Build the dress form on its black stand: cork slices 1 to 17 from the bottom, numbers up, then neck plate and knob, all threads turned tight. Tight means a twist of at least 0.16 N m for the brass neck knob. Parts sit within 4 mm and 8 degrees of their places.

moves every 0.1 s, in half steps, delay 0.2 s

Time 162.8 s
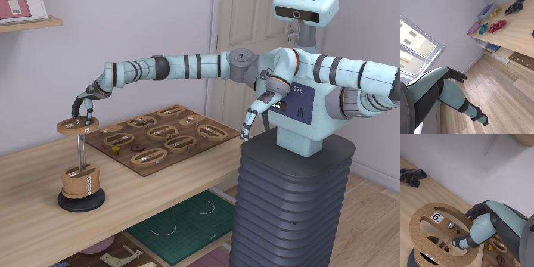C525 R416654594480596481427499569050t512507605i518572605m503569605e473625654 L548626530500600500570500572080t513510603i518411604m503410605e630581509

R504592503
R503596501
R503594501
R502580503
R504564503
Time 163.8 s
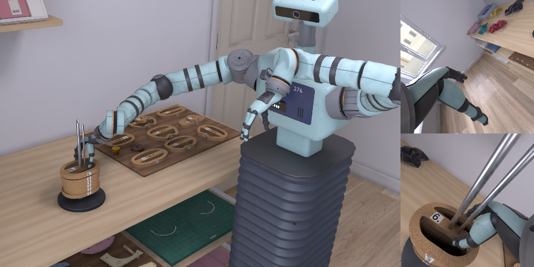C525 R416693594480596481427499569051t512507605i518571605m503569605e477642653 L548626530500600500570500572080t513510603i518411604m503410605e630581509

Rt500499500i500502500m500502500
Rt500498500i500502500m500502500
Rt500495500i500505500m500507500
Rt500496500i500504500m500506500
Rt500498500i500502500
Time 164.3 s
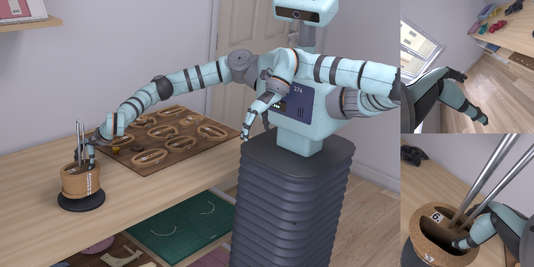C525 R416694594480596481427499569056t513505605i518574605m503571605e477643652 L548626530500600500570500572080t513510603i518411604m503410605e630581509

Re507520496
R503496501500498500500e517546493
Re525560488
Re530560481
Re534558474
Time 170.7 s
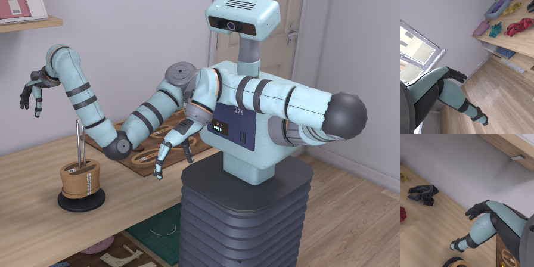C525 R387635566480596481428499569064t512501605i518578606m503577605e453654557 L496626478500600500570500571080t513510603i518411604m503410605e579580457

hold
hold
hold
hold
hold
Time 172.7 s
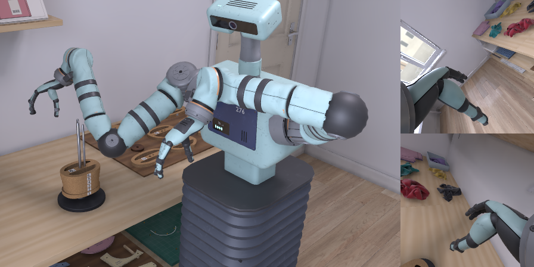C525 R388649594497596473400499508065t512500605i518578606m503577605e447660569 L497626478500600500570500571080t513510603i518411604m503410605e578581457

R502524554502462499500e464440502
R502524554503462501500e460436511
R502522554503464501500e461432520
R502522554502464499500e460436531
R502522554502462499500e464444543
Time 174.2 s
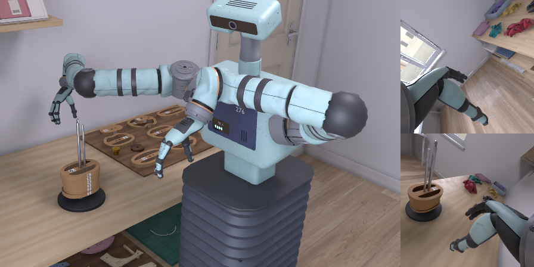C525 R393672636522596485446499416065t512500605i518578606m503577605e423623598 L497626479500600500570500571080t513510603i518411604m503410605e578581457

R532524542501464502500e503510537
R534524541502462499500e503512537
R534524541502462499500e503514535
R534524541501464502500e503518530
R536522540501464502500e504522528
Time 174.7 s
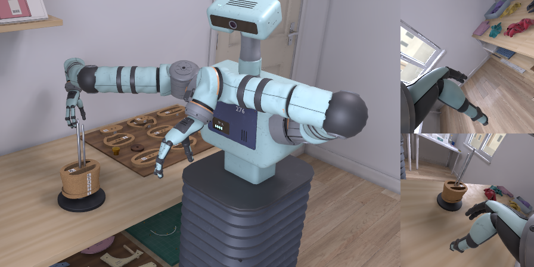C525 R402680648526596494479499402065t512500605i518578606m503577605e423624611 L497626479500600500570500571080t513510603i518411604m503410605e578581457

R536522540502462499500e506526524
R534524541502462499500e508528523
R535524542501462502500e507532521
R535524542501464502500e509536516
R534524541500464500500e510538515
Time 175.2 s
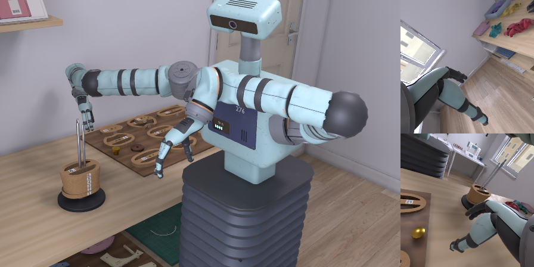C525 R411688660526596503515499401065t512500605i518578606m503577605e425630619 L497626478500600500570500571080t513510603i518411604m503410605e578581457

R536524540500462500500e512542509
R536524540503462501500e512544505
R534522541503462501500e515544506
R534524541500462500500e517544506
R535526542500466500500e518544508
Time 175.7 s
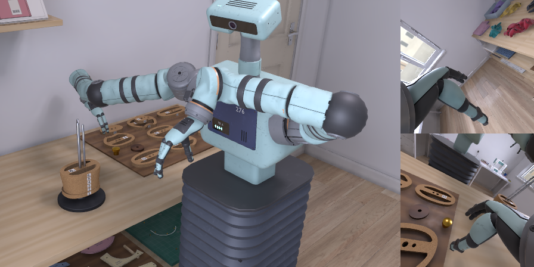C525 R420695671523597512548500412065t512500605i518578606m503577605e427640623 L497626478500600500570500571080t513510603i518411604m503410605e578581457

R533530543501470502500e520546512
R526530538501478502500
R520528532501486502500
R516528528
R513526523502498499500
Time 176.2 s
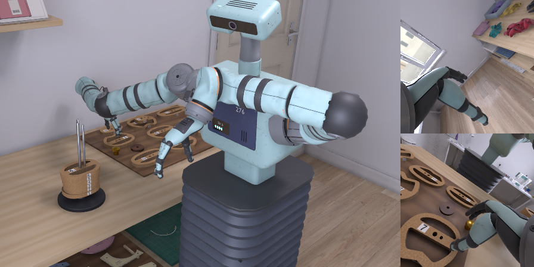C525 R427704683519597518570500428065t512500605i518578606m503577605e433652627 L497626478500600500570500571080t513510603i518411604m503410605e578581457

R508514514
hold
hold
R502496499
hold
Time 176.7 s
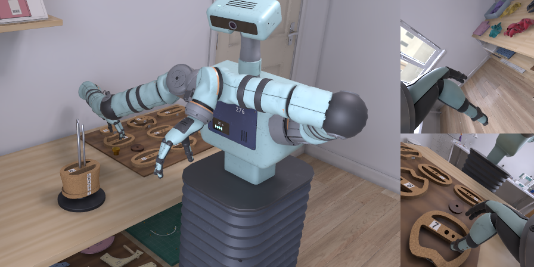C525 R429709687519596518571500430065t512500605i518578606m503577605e436656632 L497626479500600500570500571080t513510603i518411604m503410605e578581457

hold
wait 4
R503496498
hold
R502496499
hold
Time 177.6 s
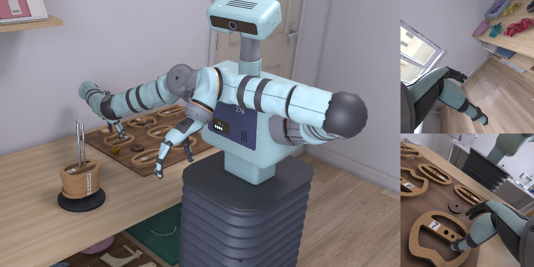C525 R429709687519596519571500430065t512500605i518578606m503577605e436656631 L497626478500600500570500571080t513510603i518411604m503410605e578581457

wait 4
R508518498498494501500
R511538496498490501500
R511536496500492500500
R508524498501494502500t500502500i500498500m500498500
R503520498t500503500m500499500
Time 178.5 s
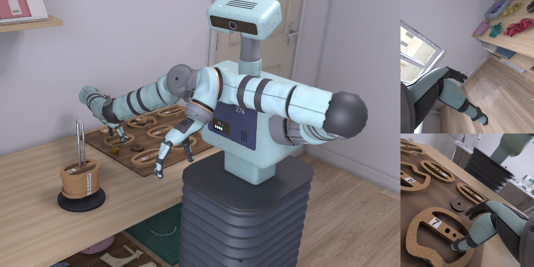C525 R430714686518597519574499433065t512500605i518578606m503577605e438659631 L497626478500600500570500571080t513510603i518411604m503410605e578581457

R502516499t501510501i500494501m501496500
R502508499t500502500i500499500m500499500
Rt500507500i500495500m500497500
Rt500497499i500501499m500501500
Ri500503499m500497500
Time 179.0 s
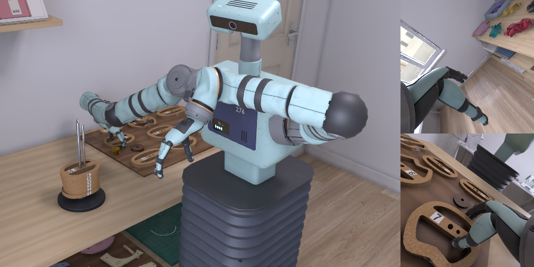C525 R430719686517597519576500435057t513505605i518574606m503575605e440663631 L497626478500600500570500571080t513510603i518411604m503410605e578581457

Ri500503500m500495500
R503498501
Rm500495500
Rm500495500
Rm500495500
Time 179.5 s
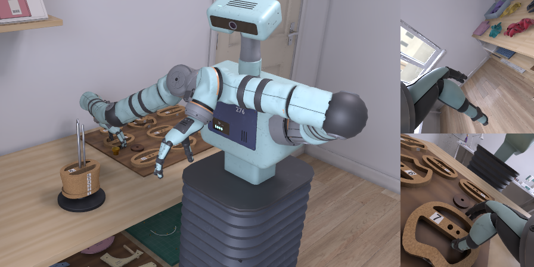C525 R430719686517597519576500435059t513503604i518577605m504571605e440663631 L497626478500600500570500571080t513510603i518411604m503410605e578581457

Rm500495500
Rt500510500i500496500m500499499
Rt500519499i500491500m500497499
Rt501525498i499487500m500495499
Rt501520498m500491499
Rt501521497i500488499m500488498
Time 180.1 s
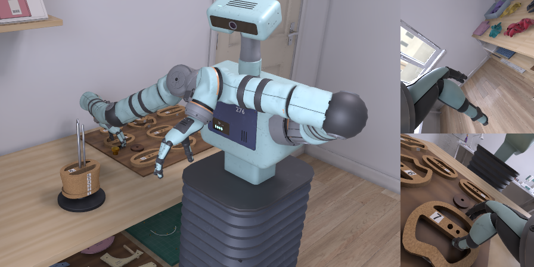C525 R430719686517597519576500435052t513507604i518573606m504570605e440663631 L497626479500600500570500571080t513510603i518411604m503410605e578581457

hold
Ri500488499
hold
hold
R503472501
R502444499
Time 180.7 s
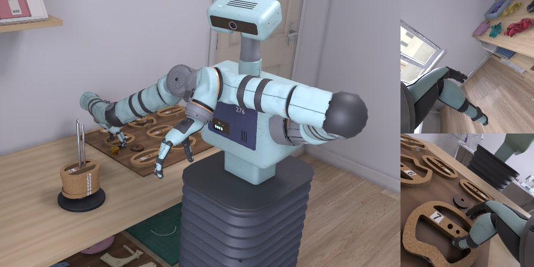C525 R431719686517597519576500435051t513507604i518572605m503569605e440663631 L497626478500600500570500571080t513510603i518411604m503410605e578581457

R502436499
R504440500
R504462500
hold
hold
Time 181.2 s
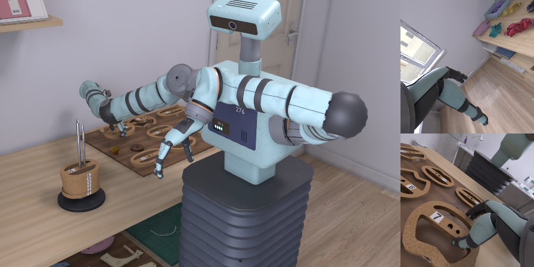C525 R431706686516597519576500435051t513507604i518572605m503569605e436658627 L497626478500600500570500571080t513510603i518411604m503410605e578581457

hold
B499500499
R502496499t500522497 B491501495
B477504486
B462506477
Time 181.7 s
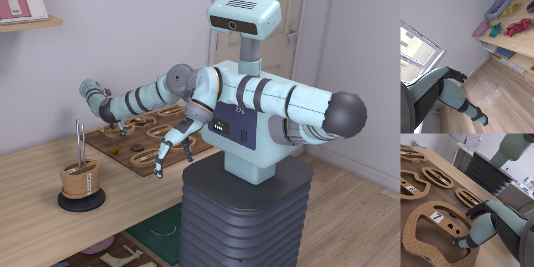C525 R431706686517597519575500434051t513507604i518572605m503569605e436658627 L496626479500600500570500571080t513510603i518411604m503410605e578581457

B452508471
B449509470
B453508472
B463506478
B479503487
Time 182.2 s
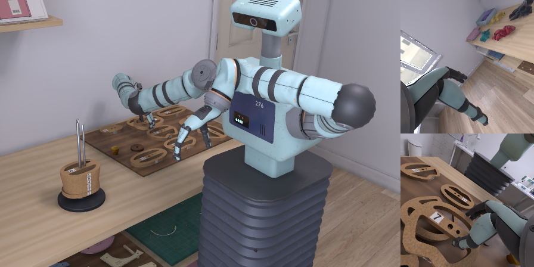C525 R462706712518597517569500427051t513507604i518572605m503569605e458658649 L509625499499600499577501564080t513510603i518411604m503410605e586580467

B490501494
B486498491
B472496482
B458495474
B450495470
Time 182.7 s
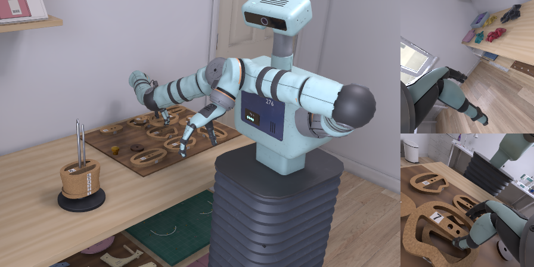C525 R475706721520596517565500424051t513507604i518572605m503569605e472658662 L510628506501600501580499560080t513510603i518411604m503410605e589581473

B450495469
B457496473
B470497482
B487499492
hold
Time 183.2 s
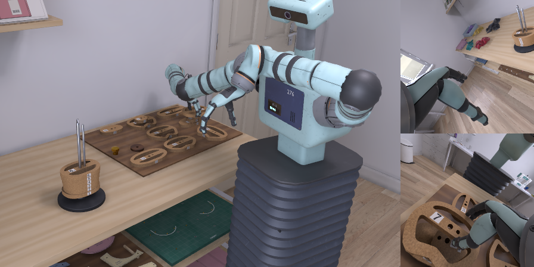C525 R511706751520597514557500418051t513507604i518572605m503569605e498658690 L524625534499600499586501551080t513510603i518411604m503410605e595581489

hold
hold
hold
hold
hold
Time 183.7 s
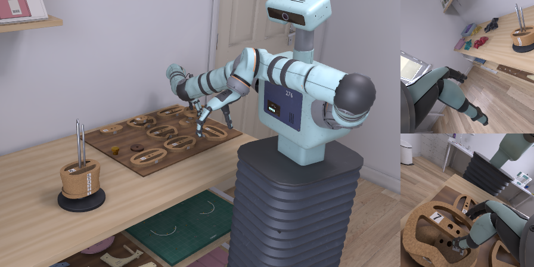C525 R511706750521597515556500417051t513507604i518572605m503569605e502658693 L521627533500600500586500551080t513510603i518411604m503410605e595581491

hold
hold
hold
R486488483500510500500
R468480463500522500500
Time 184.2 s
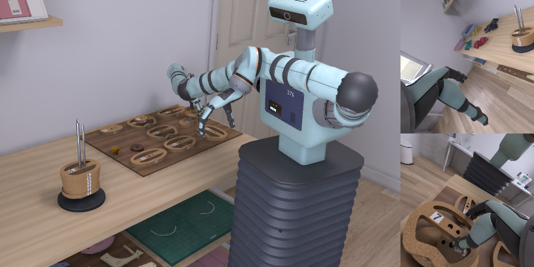C525 R512706751521597514556500417051t513507604i518572605m503569605e502658693 L522626533500600500586500551080t513510603i518411604m503410605e596581491

R454474446500530500500
R442470436500534500500
R437470432498538501500
R440468433498538501500
R441468435500538500500
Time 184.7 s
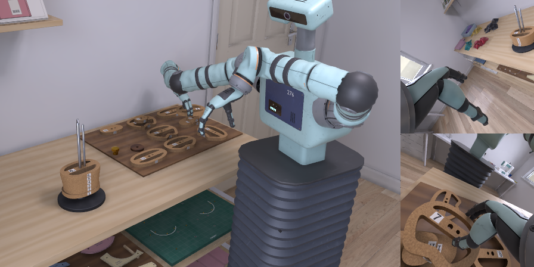C525 R502701740524597510538501407051t513507604i518572605m503569605e494648687 L522626534500600500586500551080t513510603i518411604m503410605e596581491

R441468435500538500500
R440468433498538501500
R440470433498538501500
R440470433498536501500
R440468433498536501500
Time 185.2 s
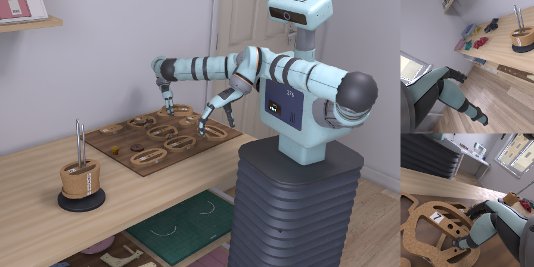C525 R482693719525597500499501400051t513507604i518572605m503569605e485633677 L522626533500600500586500551080t513510603i518411604m503410605e596581491

R441468435498538501500
R441468435500538500500
R442468434500538500500
R441468432498538501500
R440468433498536501500
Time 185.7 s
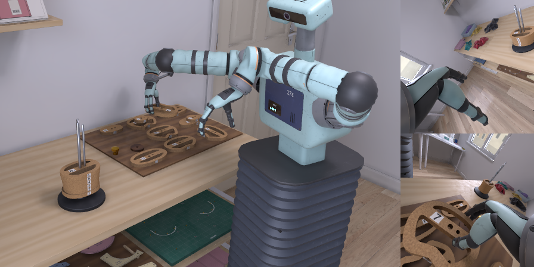C525 R465685701524597492464501407051t513507604i518572605m503569605e482620665 L522626533500600500586500551080t513510603i518411604m503410605e596581491

R441470435498536501500
R442470434498538501500
R441468432500538500500
R441468432500536500500
R441468432501536502500
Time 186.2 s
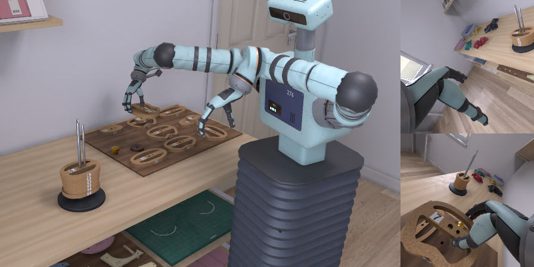C525 R448677682520597483433500426051t513507604i518572605m503569605e481612650 L522626533500600500586500551080t513510603i518411604m503410605e596581491

R441468435499538503500
R441468435498538501500
R442468434500536500500
R443470435501536502500
R453474444499530503500
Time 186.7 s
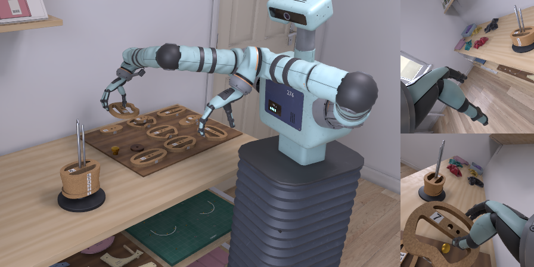C525 R430669663513597477411501454051t513507604i518572605m503569605e485607633 L522626533500600500586500551080t513510603i518411604m503410605e596581491

R465480458499522503500
R481488478500514500500
R494494494500504500500
hold
R504498503
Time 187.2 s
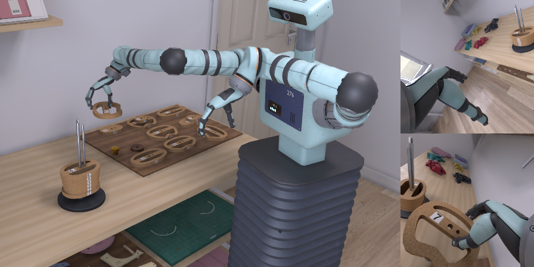C525 R420664652507597475404501474051t513507604i518572605m503569605e489608622 L522626533500600500586500551080t513510603i518411604m503410605e596581491

hold
R503496501e499544494
Re502588487
R503498501e504606495
Re507606508
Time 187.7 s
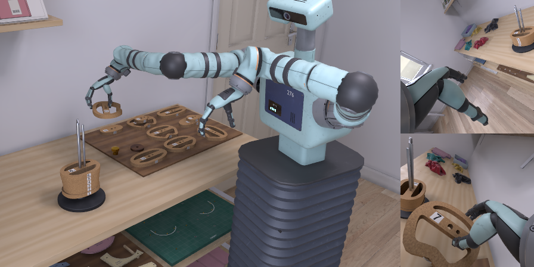C525 R420664652507597475404500473051t513507604i518572605m503569605e489611622 L523626533500600500586500551080t513510603i518411604m503410605e596581491

R503498501498500501500e507604521
Re509600532
Re510594543
Re511590556
Re513584568
